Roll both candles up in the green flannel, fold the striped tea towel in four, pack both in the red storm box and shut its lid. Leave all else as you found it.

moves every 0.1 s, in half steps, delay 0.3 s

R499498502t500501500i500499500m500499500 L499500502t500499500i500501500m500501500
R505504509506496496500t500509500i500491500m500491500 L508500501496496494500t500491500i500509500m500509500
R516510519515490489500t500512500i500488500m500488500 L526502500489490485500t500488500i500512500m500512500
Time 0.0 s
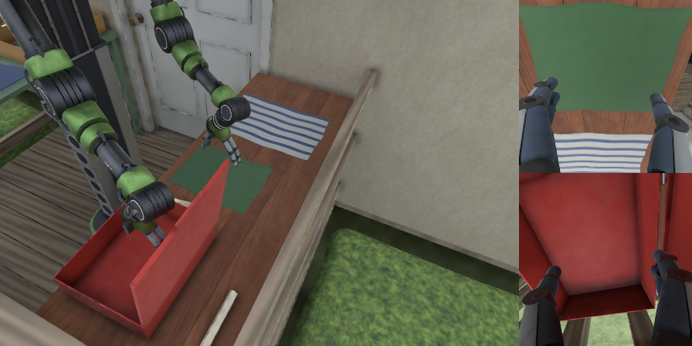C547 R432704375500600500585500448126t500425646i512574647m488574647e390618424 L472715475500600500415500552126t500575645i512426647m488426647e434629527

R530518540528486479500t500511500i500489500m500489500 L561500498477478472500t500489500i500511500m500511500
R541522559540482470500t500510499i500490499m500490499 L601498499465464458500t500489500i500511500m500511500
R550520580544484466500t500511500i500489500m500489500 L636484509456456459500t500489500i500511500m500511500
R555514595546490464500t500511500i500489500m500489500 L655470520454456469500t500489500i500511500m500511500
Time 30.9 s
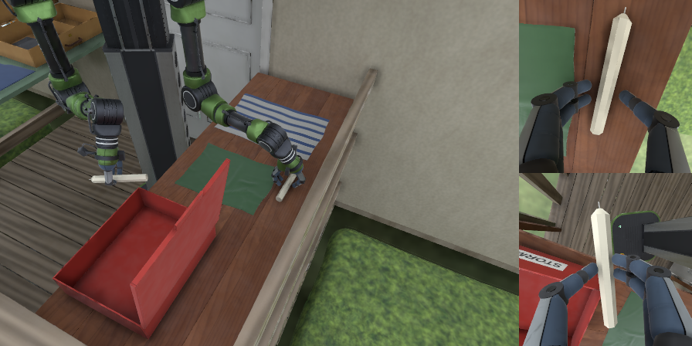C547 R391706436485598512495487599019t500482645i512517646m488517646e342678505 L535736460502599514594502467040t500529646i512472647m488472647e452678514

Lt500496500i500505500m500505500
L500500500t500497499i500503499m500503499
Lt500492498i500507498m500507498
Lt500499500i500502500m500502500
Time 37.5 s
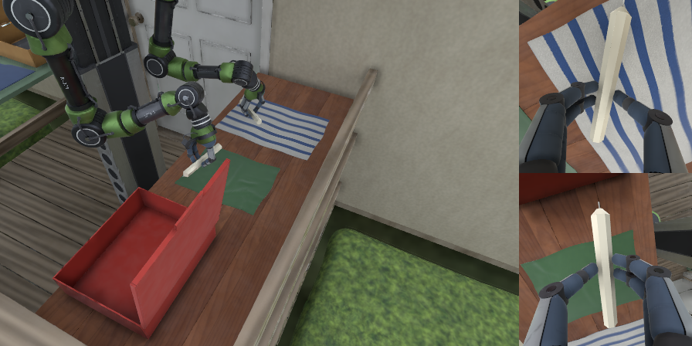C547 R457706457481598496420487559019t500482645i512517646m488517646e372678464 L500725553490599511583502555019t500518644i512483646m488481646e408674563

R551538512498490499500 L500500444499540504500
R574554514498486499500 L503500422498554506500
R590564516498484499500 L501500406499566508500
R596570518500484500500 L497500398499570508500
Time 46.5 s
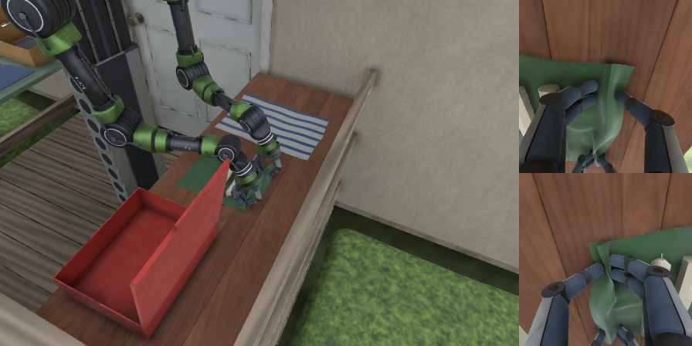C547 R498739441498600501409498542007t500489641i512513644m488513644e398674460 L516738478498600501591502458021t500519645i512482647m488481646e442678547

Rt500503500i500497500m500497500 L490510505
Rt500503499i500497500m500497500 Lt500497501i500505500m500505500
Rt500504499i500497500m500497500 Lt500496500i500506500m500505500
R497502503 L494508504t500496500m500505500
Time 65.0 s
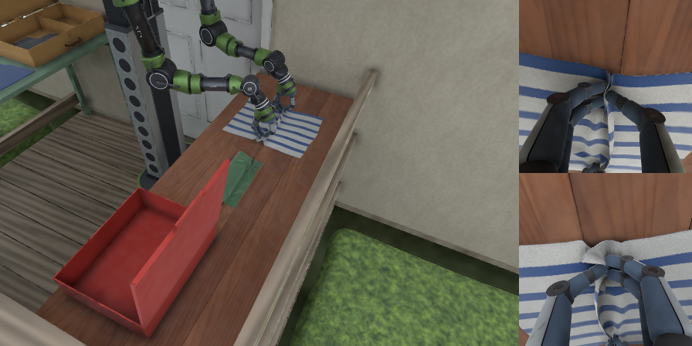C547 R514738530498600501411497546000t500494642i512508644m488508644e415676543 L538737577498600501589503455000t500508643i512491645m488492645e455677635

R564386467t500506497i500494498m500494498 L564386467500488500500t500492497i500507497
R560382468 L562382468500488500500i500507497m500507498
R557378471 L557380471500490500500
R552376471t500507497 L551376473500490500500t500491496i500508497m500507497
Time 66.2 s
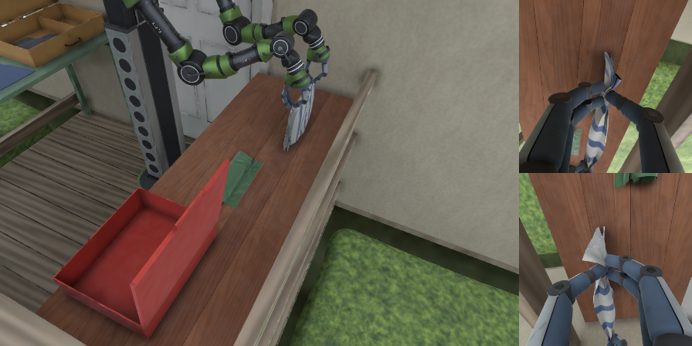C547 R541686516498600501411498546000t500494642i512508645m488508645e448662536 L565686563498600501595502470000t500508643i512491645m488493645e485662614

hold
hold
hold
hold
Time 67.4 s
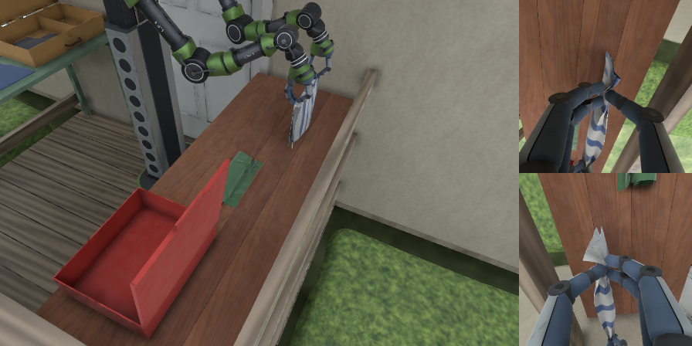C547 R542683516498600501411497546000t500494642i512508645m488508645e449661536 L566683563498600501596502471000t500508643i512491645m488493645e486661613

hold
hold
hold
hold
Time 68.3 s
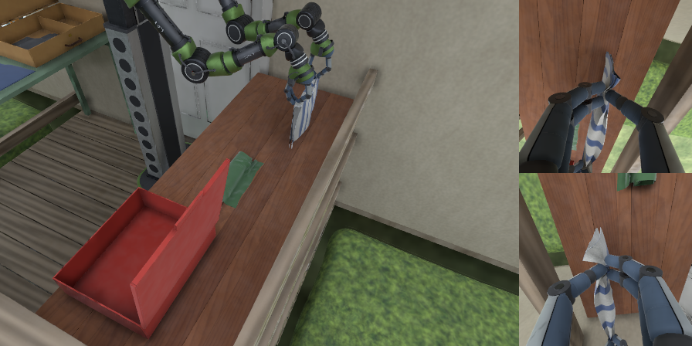C547 R542683516498600501411497546000t500494642i512508645m488508645e449661536 L566683563498600501596502471000t500508643i512491645m488493645e486661613

R460558519491500484500 L461558517489512474500
R445572526488500480500 L445570526486514469500
R431580533487500478500 L431578533486512469500
R425580537488500476500 L423578538488510471500
R420578539490498477500m500494498 L420578539490508477500
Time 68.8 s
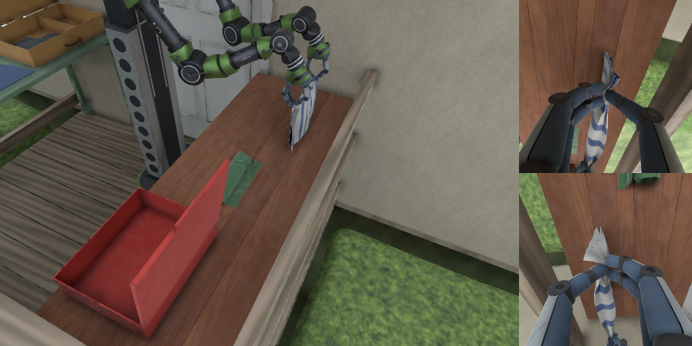C547 R540687516502600499411502546000t500494642i512508645m488508645e444665537 L564687564504600498594495467000t500508643i512491645m488493645e480666617

R417576541489498479500 L417576541491508479500
R417574542489500479500 L417576542492506482500
R416574544489500479500 L416574544492506482500
R416574544489500479500 L416574544492506482500
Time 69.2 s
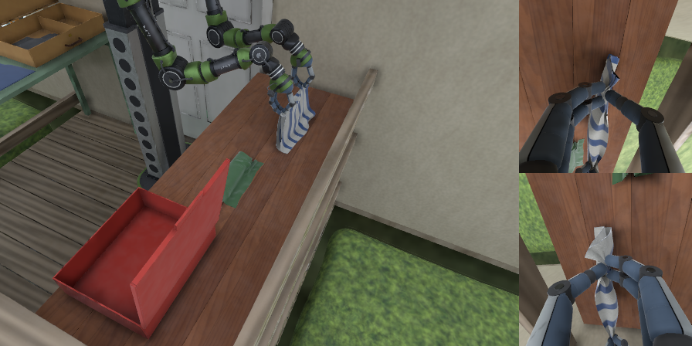C547 R527702523516598492412518545000t500494642i512507645m488508645e418676543 L551702570521597490590476462000t500508643i512492645m488493645e456677634

R414574544489500479500 L416574544492506482500
R414574544489500479500m500494498 L416574544492504482500
R414574544489498479500 L414574544492504482500
R413570545489498479500 L411570545492504482500
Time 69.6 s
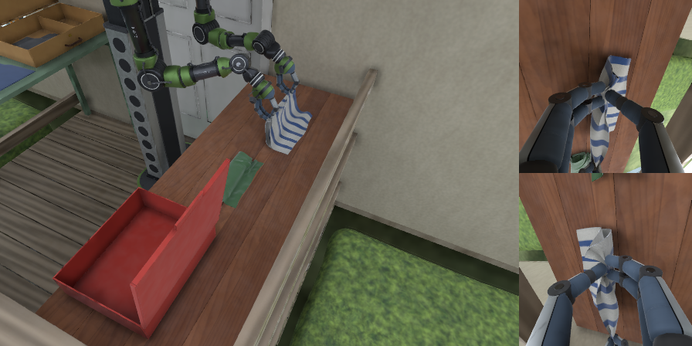C547 R514714529528595486415531544000t500493642i512507645m488508645e396678544 L538714576531594485585466461000t500508643i512492645m488493645e438678648

R411566546489498479500i500494498 L410566548492504482500
R407558549490500481500t500508497 L407558549492504482500
R407550549492500482500 L406552549491504484500
R419538543493500484500 L417540542493502486500
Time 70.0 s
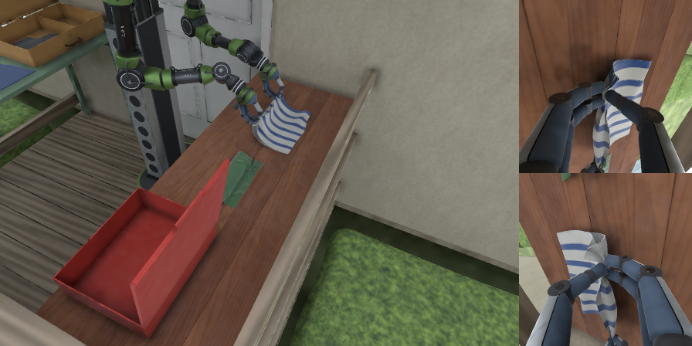C547 R501725536539590480420543541000t500493643i512507645m488507645e378676541 L525725583540590480581456461000t500508643i512492645m488493645e425675662

R436528533494500487500 L431528533494502489500i500507497
R457514522t500499499i500502499m500502499 L455514521t500500499i500499499m500499499
R471506514t500482503i500517502m500517502 L471504514t500516502i500484501m500483501
R479498511t500471503i500526502m500526502 L481498510t500528502i500474501m500474501
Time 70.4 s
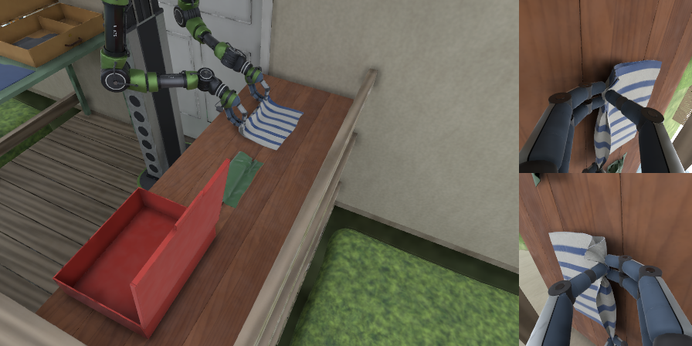C547 R488732543546585476424552539000t500494643i512507645m488508645e370674535 L512732590547585477576448461000t500508643i512492645m488493645e418671672

R479494509t500472503i500525502m500525502 L481494510t500527502i500475501m500474501
R481492510t500483500 L480492512m500483501
R480490512 L480488512i500493500
R479480511 L479480511t500502500
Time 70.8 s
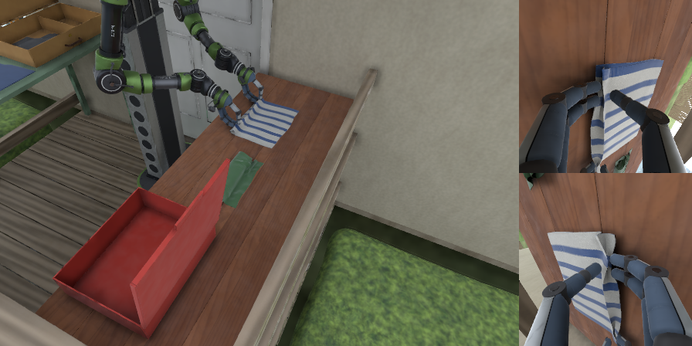C547 R482734546549583475426555538023t500480645i512520646m488520646e368672530 L506734593549584475574445462023t500520645i512480646m488481646e417668679

R478468513 L477468510m500499500
R477452510i500501500 L479452511
R481440510 L481440510
R489436506 L488438508
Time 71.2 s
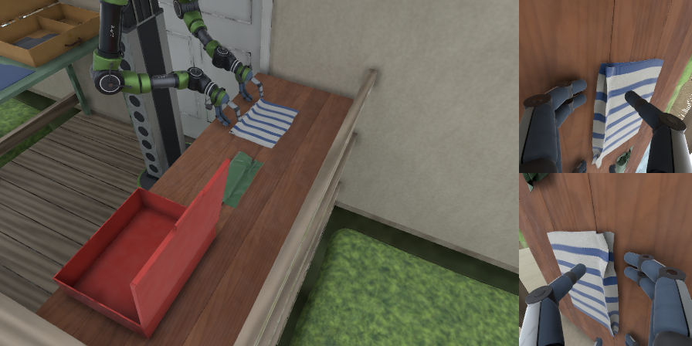C547 R478732548549583475426555538055t500463645i512535647m488535647e366671526 L502732595549583475574445462055t500537645i512465646m488464647e417666684

R495442502 L495442502
R500460500 L498460499
R500478500
hold
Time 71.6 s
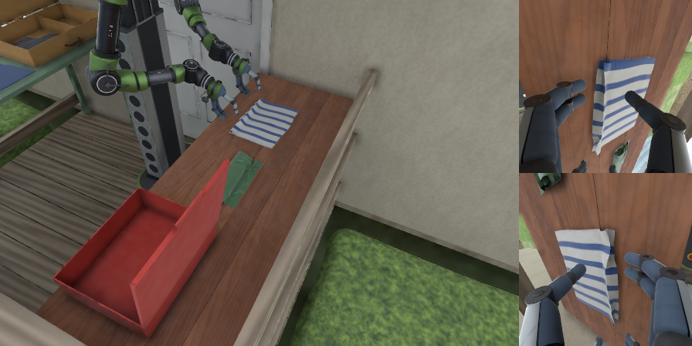C547 R476724549549583475426555538055t500463645i512535647m488535647e365670523 L500724596549583475574445462056t500537645i512465646m488464647e416664688

hold
hold
hold
hold
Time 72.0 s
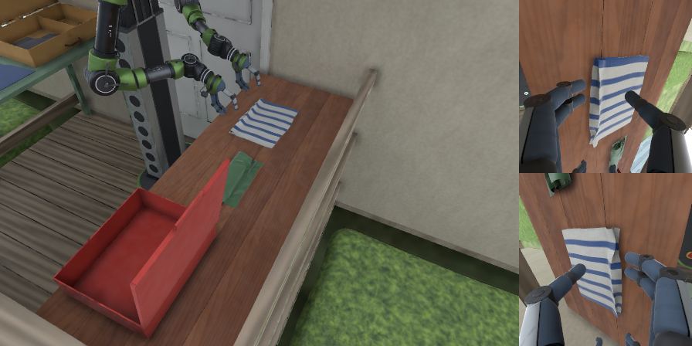C547 R476719549549584475426555538055t500463645i512536647m488535647e364670523 L500719596549584475574445462056t500537645i512465646m488464647e416663689

R501500498 L502500501
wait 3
R509498495507510494500 L497504503493492508500
R517494490517522490500 L493508508483484517500
R529488481531542482500 L487514512470474531500
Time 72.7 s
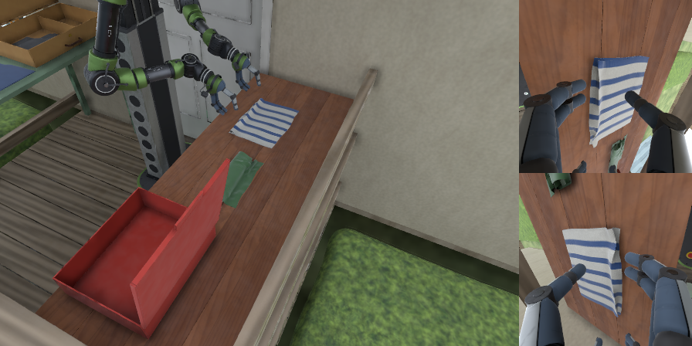C547 R476719549549584475426555538055t500463645i512536647m488535647e364670523 L500719596549584475574445462056t500537645i512465646m488464647e416663689

R540484475543558474500 L483520517462464541500
R546484471549568470500 L478522517458454548500
R547484467552574467500 L474522516453446553500
R546486464553576465500 L471522514453440554500
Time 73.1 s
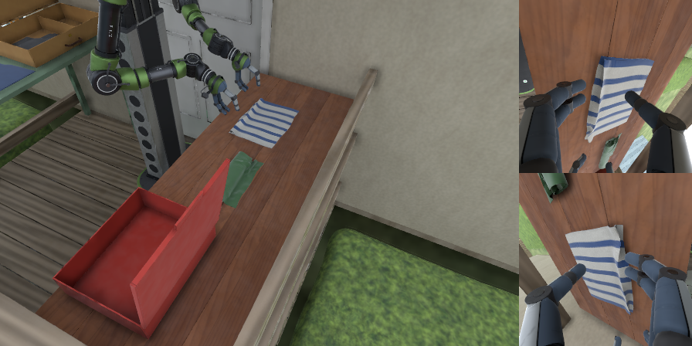C547 R479717546551583477439554559055t500463645i512536647m488535647e366671527 L498721597541586469585452478056t500537645i512465646m488464647e413662688

R544488464554576466500 L467520513453436554500
R540490464552576467500 L464518509455434555500
R537492467552574467500 L463516507455432555500
R531494471546568471500 L464512503457430554500
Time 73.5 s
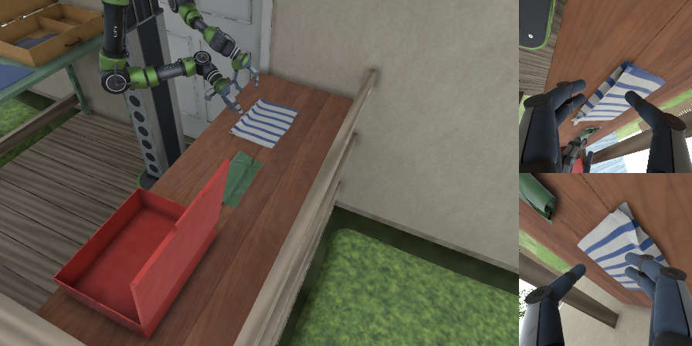C547 R486715542557580479474542587055t500463645i512536647m488535647e371674532 L494724599528586458596474512056t500537645i512465646m488464647e410662687

R527498474543562474500 L463510501460430553500
R524500477543562474500 L465506497462430552500
R525502475546568471500 L465504495465430551500
R526504478549572470500 L469502490468432550500
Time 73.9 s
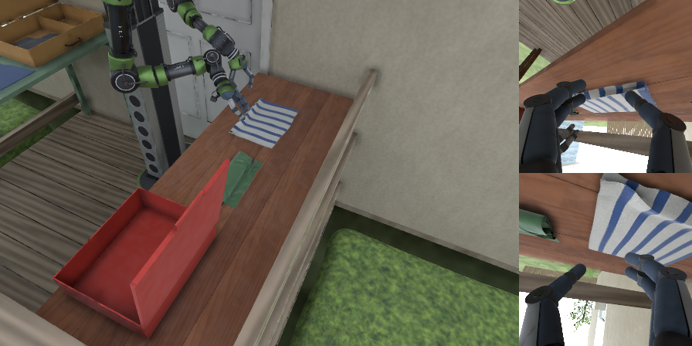C547 R493714536562575477521512597055t500463645i512536647m488535647e380677539 L487726600521581445583515553056t500537645i512465646m488464647e408661687

R525508480551576469500 L473500487471434547500
R526510482553578469500 L476498484472438543500
R527510487553578469500 L479496481476440540500
R525512491553578469500 L485496477474438539500
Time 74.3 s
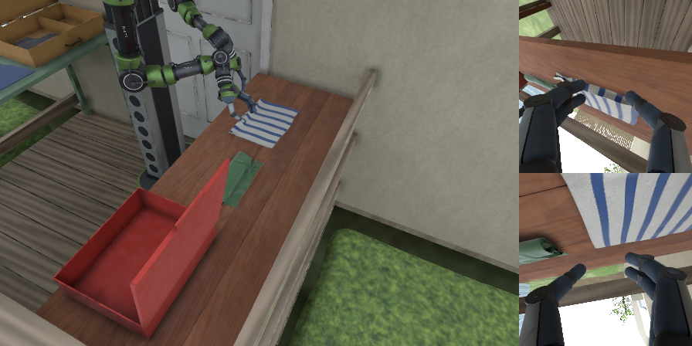C547 R497715533565571472556482581055t500463645i512536647m488535647e387678542 L482727599522575438550546573056t500537645i512465646m488464647e409661688

R526514495552578471500 L489494472473436541500
R526516500551580473500 L494494467472430543500
R525516503551582475500 L497492464472428543500
R525514508549582479500 L503492460472424545500
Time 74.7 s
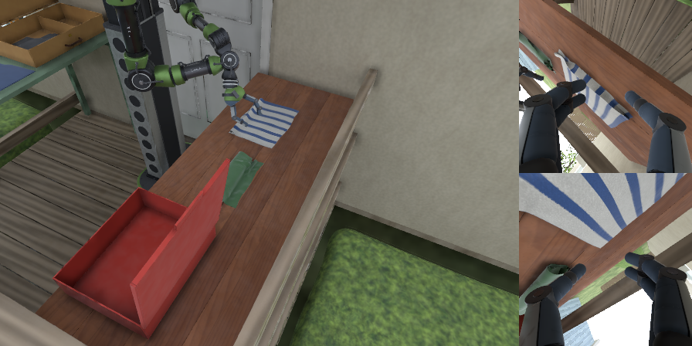C547 R501716531563569465577451541055t500463645i512536647m488535647e395678544 L480726595529571435511565576056t500537645i512465646m488464647e412662687

R525514512550582483500 L508492458473420545500
R524514516547580489500 L513490456475418546500
R523512518544576492500 L518490453475416546500
R521510519540570496500 L523492453478416545500
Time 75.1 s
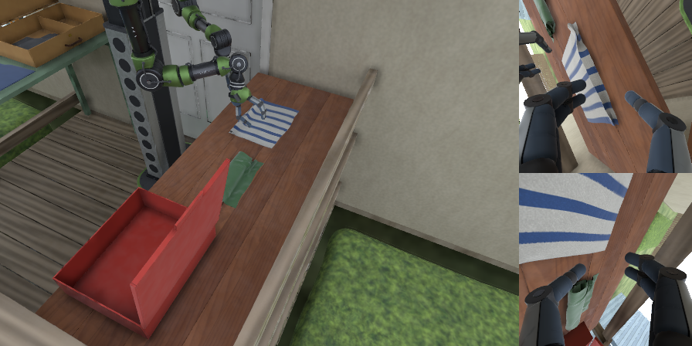C547 R505719532554573458577437490055t500463645i512536647m488535647e404678545 L480725589539569438465573559056t500537645i512465646m488464647e415666683

R522508521539568500500 L525494454480416546500
R523508524540568503500 L524496460483422543500
R526510527543572506500 L525496465486428542500
R529510531544574509500 L527498465486430540500
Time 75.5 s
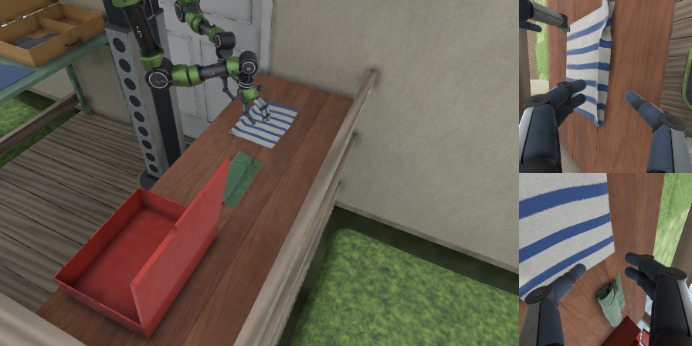C547 R509721535539581456561442446055t500463645i512536647m488535647e413677545 L484724582547572450427564524056t500537645i512465646m488464647e420670676

R532508534543576511500 L528500466488428542500
R535508535542576512500 L531500465489426543500
R539508537542576512500 L531502465491424546500
R544510535541578510500 L533504466495424545500
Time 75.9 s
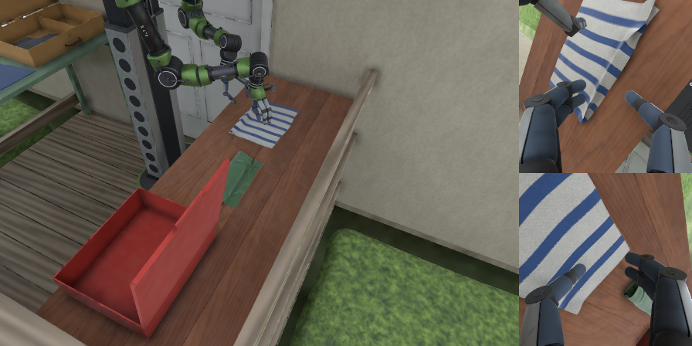C547 R513723540519592465535460415055t500463645i512536647m488535647e423674544 L489723576548580463412546486056t500537645i512465646m488464647e425674668

R549514534539576509500 L531508465497424546500
R548516530534572507500 L530510467501426548500
R546516525528566507500 L529512471503430546500
R544516519522558504500 L525514474506434545500
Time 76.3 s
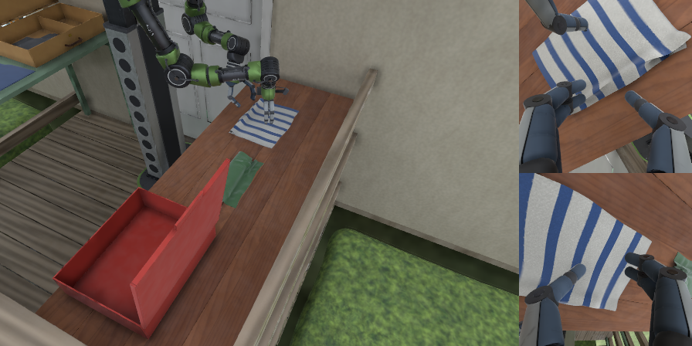C547 R520725546501598482496482402055t500463645i512536647m488535647e432671542 L494724571538590479418523448056t500537645i512465646m488464647e431676658

R539516515516550502500 L522516476509438542500
R529512509511534500500 L518516481509446536500
R515508506507520498500 L512512485508458529500
L507508492506474517500
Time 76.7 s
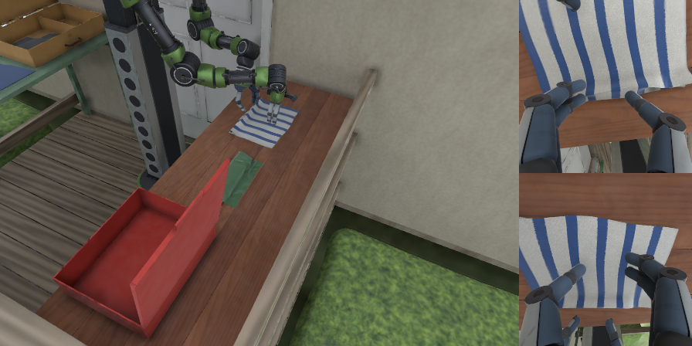C547 R527728550494600497463495407055t500463645i512536647m488535647e438668541 L498727567520598492439506421056t500537645i512465646m488464647e439678648

L501504496503486510500
hold
hold
hold
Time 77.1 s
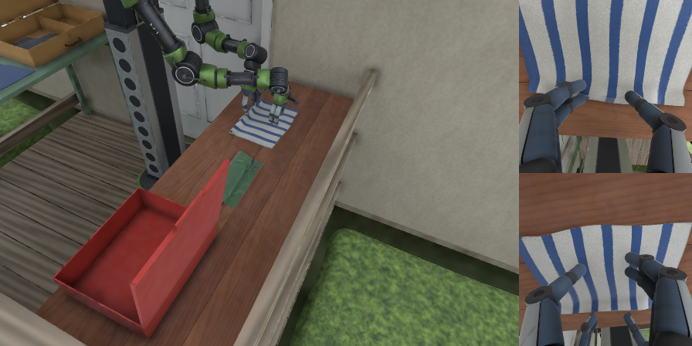C547 R529729550494600500456498410055t500463645i512536647m488535647e438668541 L499729565508600499454502411056t500537645i512465646m488464647e443678644

L500498500
hold
hold
L497498501
R497498501
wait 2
R498512499 L499512502
R500526500 L500528500501500498500
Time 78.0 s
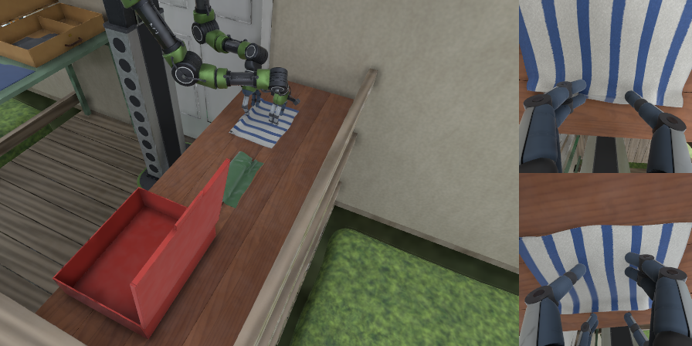C547 R529729551494600501455498410055t500463645i512536647m488535647e438668541 L499729565507600499455502411056t500537645i512465646m488464647e443678644

R503542499 L502544501
R503548499497500501500 L500552500
R501544498 L500546500
R500536500 L500536500
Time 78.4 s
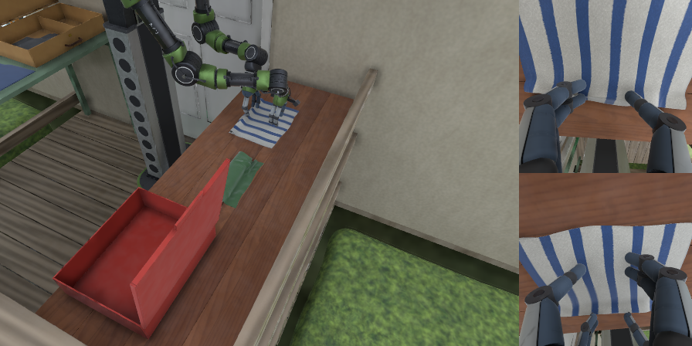C547 R529731550494600500455498410055t500463645i512536647m488535647e438668541 L500731565507600499455502410056t500537645i512465646m488464647e443678644

L500522500
R497512501
hold
Lt500501501
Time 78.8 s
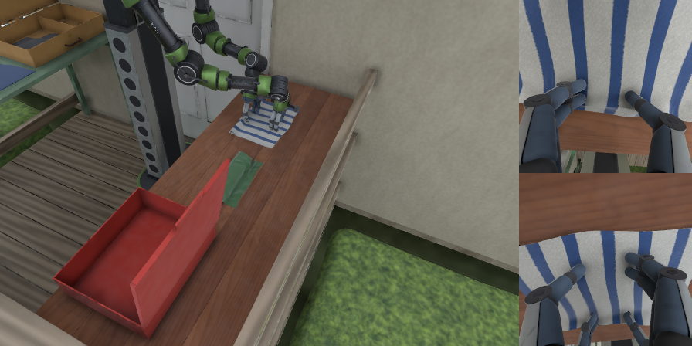C547 R530738550494600500456497410055t500464645i512536647m488535647e440667541 L500738565508600499455502411055t500536645i512465646m488465646e444678643

Rt500498501
Lt500502501
Rt500502501i500496500m500497500 Lt500498500i500503500m500504500
Rt500505500m500495499 Lt500495500i500504500
Rt500511498i500491498m500491498 L499510502t500489498i500508499m500508499
Rt500517496i500487497m500488497 Lt500483497i500512498m500513498
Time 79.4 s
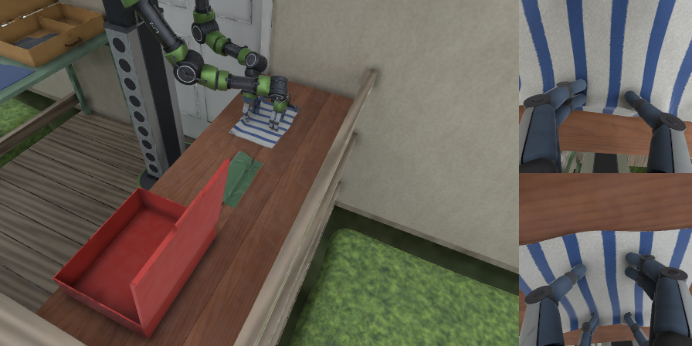C547 R530738550495600500456498410055t500464645i512536647m488535647e440667541 L500738565508600498455502411055t500536645i512465646m488464646e444678643

Ri500487498m500489498 Lt500484497i500511498m500513498
Rt500512498i500489499m500490499 Lt500488497i500510498m500512498
Lt500493499i500507499m500509500
R496506500t500502502i500496501m500497501 Lt500498501i500503500m500505501
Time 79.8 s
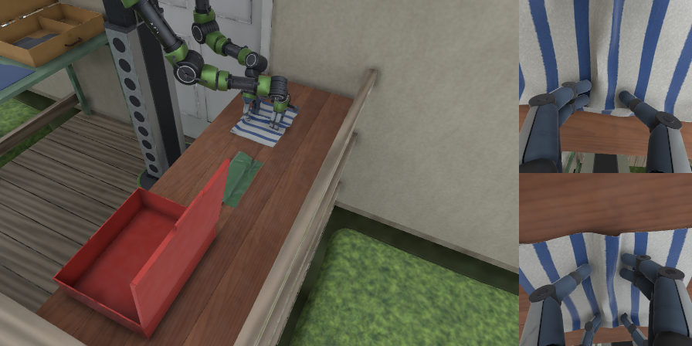C547 R530738550495600500456497410034t500475643i512528645m488525645e440667541 L500738565508600499455502411035t500525643i512474645m488471645e444678643

Rt500499502 Lt500501502i500500501m500502502
Rt500498502 Lt500502502
R496508500i500499501m500500501 Lt500503502
Rt500501501i500496501m500497500 Lt500498500i500503500m500504500
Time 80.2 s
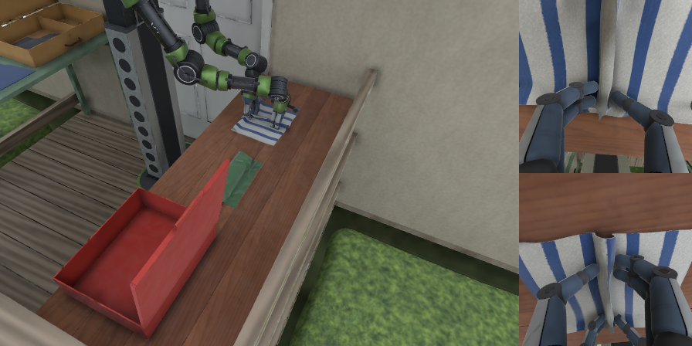C547 R530739550494600499455497411019t500483642i512521644m488518645e440667541 L500739565508600499455503411019t500517642i512481644m488479644e444678643

Rt500507498i500492499m500493498 L500508500t500493498i500507499m500508499
Rt500509497i500490498m500492497 Lt500491497i500509498m500509498
R496510500t500509497i500490498m500492498 Lt500492497i500508498m500509498
R495508502502500501500 Lt500494498i500506498m500507499
R495508502t500505499i500494499m500496499 L498506499t500496499i500505499m500506500
Ri500495500m500496499 L498506499500500500500t500496500
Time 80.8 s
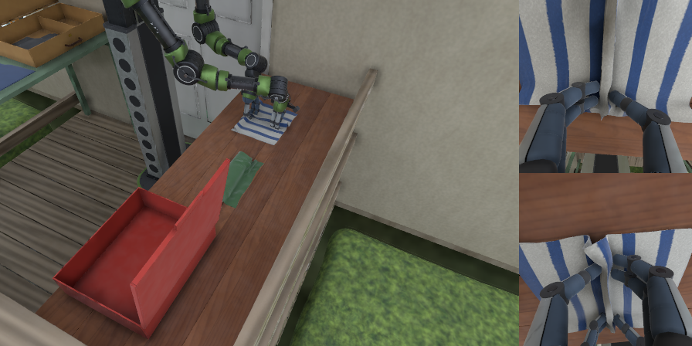C547 R529739550494600499455497411007t500489641i512515643m488512643e440667541 L500739565508600499455503411007t500511641i512487644m488485643e444678643

Rt500505499i500495500m500496499
Rm500495499 Lt500496499i500504499m500505500
Rt500505499i500495500 Lt500495499i500505499m500506500
Rt500506498i500495499m500494498
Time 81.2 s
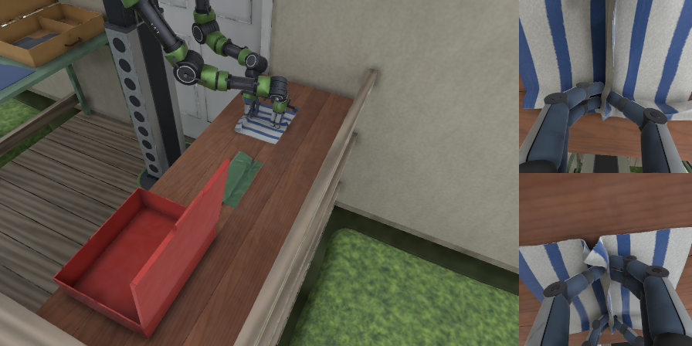C547 R529739550494600499455497411003t500491641i512511643m488510644e440667541 L500739565508600499455503411002t500508641i512490644m488489643e444678643

Ri500494499 Lt500495498
Rm500494498 Lt500494498i500506498m500507499
hold
R497500501 L499500502
R497484503t500507498 L500484504
R498468506m500494498 L502468505t500493497i500506498m500507498
R500452506i500495499m500494498 L502454505i500506498m500506498
R500454506t500507497i500494498m500494498 L500456504i500506498m500506498
Rm500493498 Lt500493497i500506498
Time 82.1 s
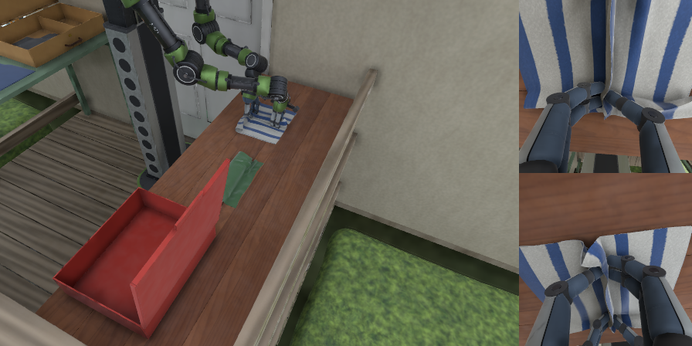C547 R529738551494600500455497411000t500493642i512509644m488508644e440668541 L500738565508600500455503411000t500507642i512491644m488491644e444678643

Ri500493498 L499486502m500506498
hold
Li500507498
Rt500508497
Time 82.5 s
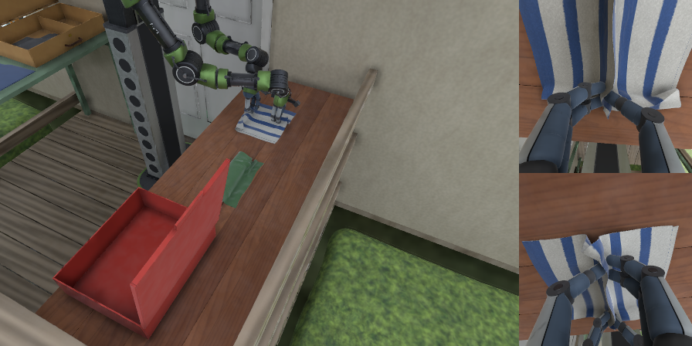C547 R529732551494600500455497411000t500493642i512509644m488508644e439668541 L501732566508600499455503411000t500506642i512492644m488492644e444678643

Rm500493497 Lm500507498
Ri500493497
Lt500492497
Rm500492497 L497500501i500507497
hold
Lm500507497
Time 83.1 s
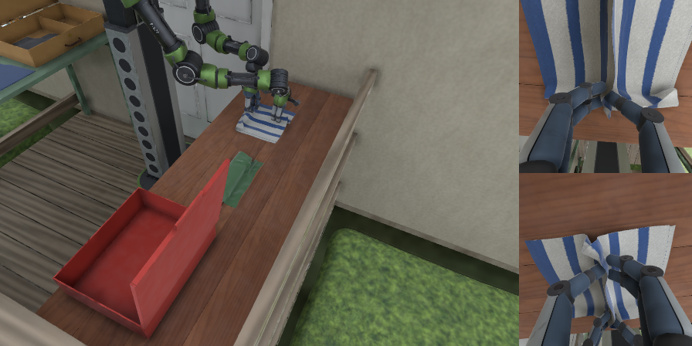C547 R529731551494600500455497411000t500493642i512509645m488508645e439668541 L501731566508600499455503411000t500507642i512492645m488492645e444678643

Ri500492497
hold
hold
Rt500509496
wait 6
R503484510 L503486510
R510466519 L507468520
R517440534 L515442534
R522422543 L519422544
R522406547 L522408547
R523398546 L520400547
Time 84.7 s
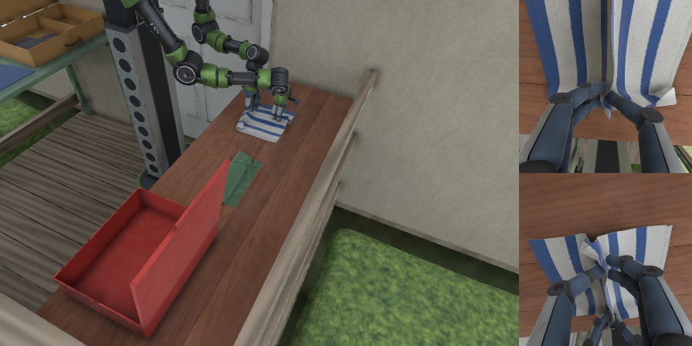C547 R530729552494600500455497411000t500493643i512509645m488508645e440668542 L501730567508600499455503411000t500507642i512492645m488492645e443678644

R520394542 L520396542
R515400532503500499500 L515402534503500499500
R502436507511502494500 L502436507513498494500
R485480477521502489500 L485480477523498490500
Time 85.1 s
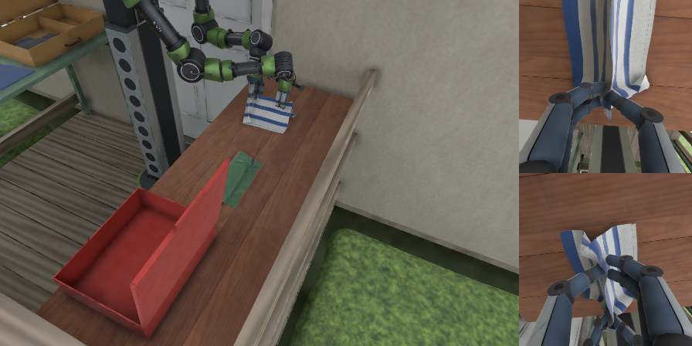C547 R534714560494600500455497411000t500493643i512509645m488508645e444665545 L505714575508600499455502411000t500507642i512492645m488492645e444678644

R470526450529502486500 L472526450529498486500
R464556434532502485500 L464556434532498485500
R461574429530502484500 L461572429530498484500
R461582429530502484500 L460580428530498484500
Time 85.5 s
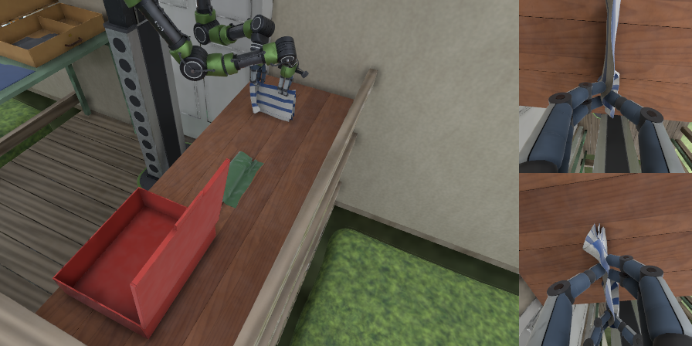C547 R535704562497600504455502411000t500493643i512509645m488508645e444665544 L506705577510599504456508411000t500507642i512492645m488492645e446678641

R461584429529502486500 L460584428527498485500i500508497
R461584429529502486500 L460584428527498485500t500492496
R460582426527502485500 L458582426527498485500
R458578426527502485500 L458576426526498484500
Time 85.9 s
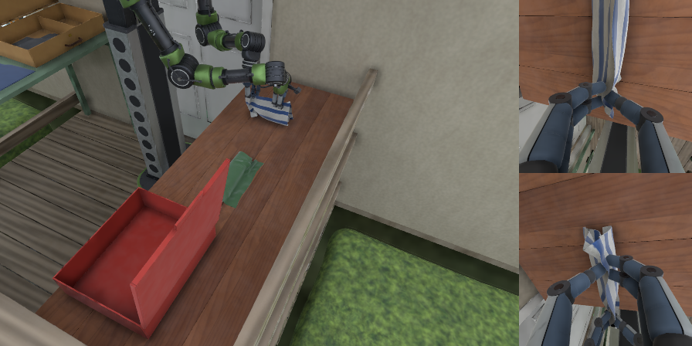C547 R530715552505598522455521413000t500493643i512509645m488508645e434670538 L501715566518596522459528413000t500506642i512492645m488492645e449678636

R463564431523502485500 L462562433522500487500m500508497
R469546443519502490500t500508496 L468546444517500490500m500507497
R479524461511502494500t500501499i500499499m500499499 L479526461t500500499i500501498m500501499
R486508475t500487502i500512501m500512501 L486510475t500514502i500488500m500488501
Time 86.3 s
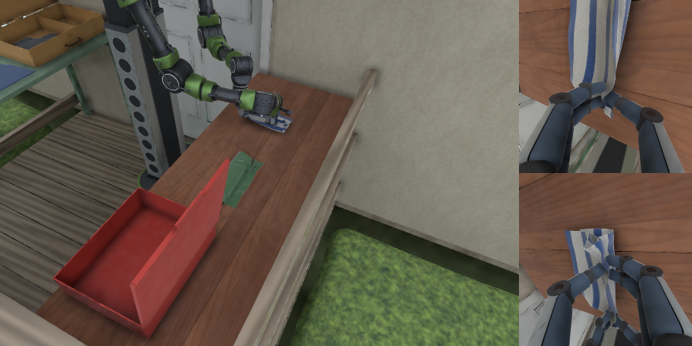C547 R523729539513591539457541419000t500493643i512509645m488508645e428672532 L494730553526588539463546419000t500506642i512492645m488492645e452675623

R490498483t500477503i500520502m500521502 L488498482t500523503i500479501m500479501
R489494485t500477503i500520502m500521502 L490492483t500523503i500479502m500479502
R490490483t500486501 L490490483
R488488480i500506500m500506500 L488488482
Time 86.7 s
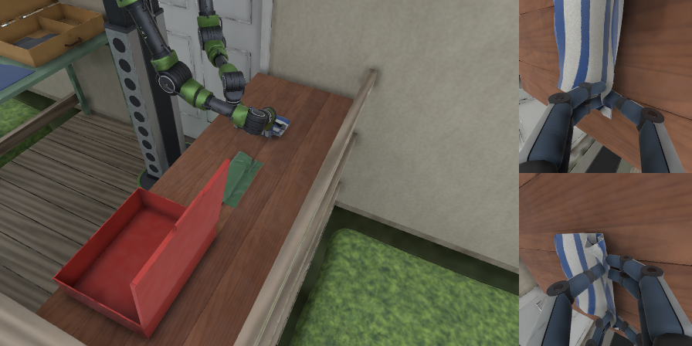C547 R520734532517588545458547423008t500487643i512513645m488512645e427672529 L491734546529585544465552422008t500512643i512488645m488487645e452673617

R488476480 L487478480t500502500m500498500
R488466480 L487466480497500501500
R490458483490500505500 L487458484490500505500
R492460488481498510500 L488460491481502510500
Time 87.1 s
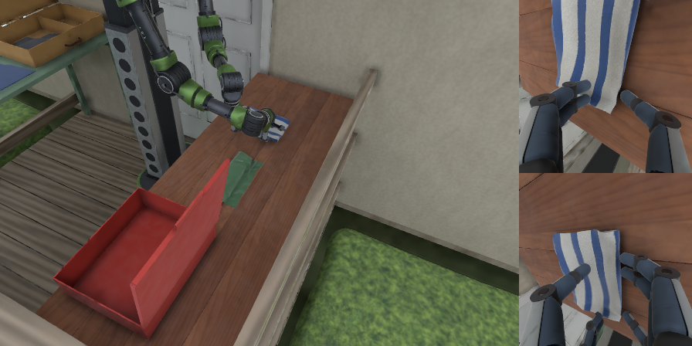C547 R518732529517588544458547423043t500469645i512529647m488529647e426672529 L490732543529585544465552422044t500531645i512471647m488470647e452672614

R496472499470498516500 L494472500470502516500
R500486506462498519500 L499486508462502519500
R502496512457498522500 L501496513457502522500
R503500514457498522500 L500498515457504522500
